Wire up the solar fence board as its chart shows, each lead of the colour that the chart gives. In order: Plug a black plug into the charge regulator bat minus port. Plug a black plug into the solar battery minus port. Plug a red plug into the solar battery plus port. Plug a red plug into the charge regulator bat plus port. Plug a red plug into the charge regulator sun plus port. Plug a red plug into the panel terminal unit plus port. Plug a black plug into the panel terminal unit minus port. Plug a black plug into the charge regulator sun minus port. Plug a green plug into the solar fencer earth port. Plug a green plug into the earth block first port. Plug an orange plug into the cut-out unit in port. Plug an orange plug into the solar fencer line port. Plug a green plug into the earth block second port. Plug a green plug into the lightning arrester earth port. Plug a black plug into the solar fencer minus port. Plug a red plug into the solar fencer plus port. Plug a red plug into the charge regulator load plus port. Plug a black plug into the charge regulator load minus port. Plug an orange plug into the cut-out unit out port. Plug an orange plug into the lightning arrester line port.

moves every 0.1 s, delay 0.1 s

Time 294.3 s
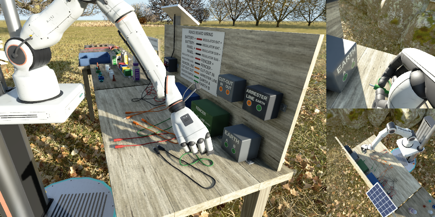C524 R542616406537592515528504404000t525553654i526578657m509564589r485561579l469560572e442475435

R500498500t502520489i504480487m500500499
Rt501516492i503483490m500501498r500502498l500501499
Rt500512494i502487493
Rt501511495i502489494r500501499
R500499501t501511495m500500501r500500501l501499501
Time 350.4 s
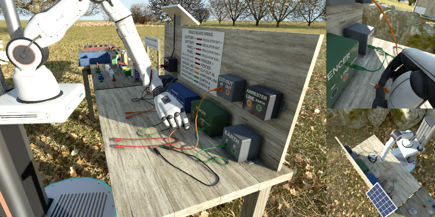C524 R526616449541591502528489405000t525555654i526580656m509564588r485561579l468560572e438473464

R506499501500498502500m500500501r499500500l501500500
R513500504499497504500r500499501l501499501
R517500505498496504500
R518499506498496504500
R518498507
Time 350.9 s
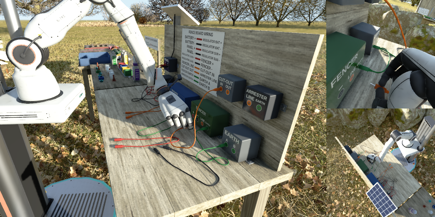C524 R531616450537593502532489406000t525554654i526580656m509565588r486561578l468560571e439474464

R519498507
R515499506t502512494i502488494m500499501r500500501l501500501
R510499504t502511494i502489494
R507498502
R506498501
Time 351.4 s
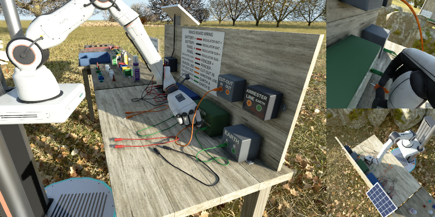C524 R540616454534594502534489407000t525554654i526580656m509564589r486561579l469560572e442479465

R504500501
R503499501
R502498501t502512494i502488494
Rt503515492i503486492
Rt503518491i503484491
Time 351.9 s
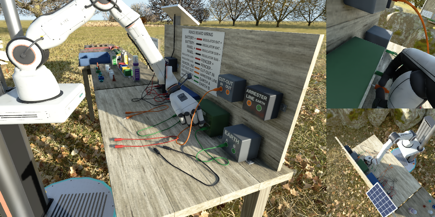C524 R543616455535594502534489407000t525554654i526580656m509564589r486561579l469560572e443480465

Rt504520489i504482489
Rt505523487i505478487
R501499499t505524486i505477485
R502499500
hold
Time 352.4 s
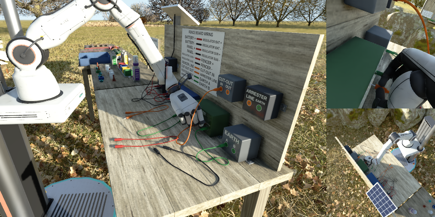C524 R543617455535594502534489407000t525554654i526579656m509564589r486561579l469560572e443480465

hold
R501498500500499500500
R501497501500498500500
R502497501
R503498501
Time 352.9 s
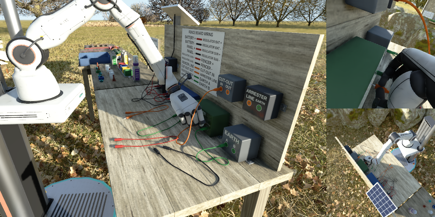C524 R543616455534594502536489407000t525554654i526579656m509564589r486561579l469560572e443480465

R504498502
R506497503
R506497503
R507497504
hold
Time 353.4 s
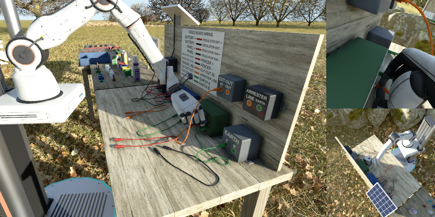C524 R544616455534594502536489407000t524555654i526579656m509564589r486561579l469560572e444481465

hold
R505498503
hold
hold
R506497503
hold
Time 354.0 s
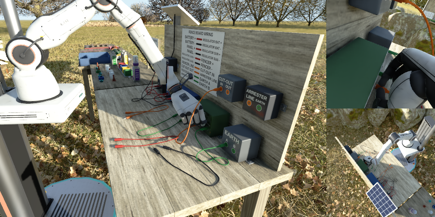C524 R544616455534594502536489407000t524555654i526580656m509564589r486561579l469560572e444481465

R506497502
R505497502
R506497503
hold
R507495505t504524486
R507494505
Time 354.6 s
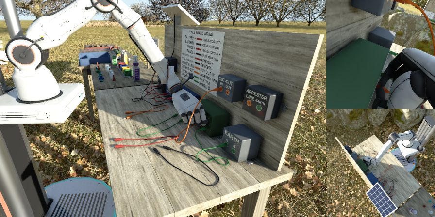C524 R545616456534594502536489407000t524555654i526579656m509564589r486561579l469560572e444481465

R507497503
R508499501
R507499502
R507497503
hold
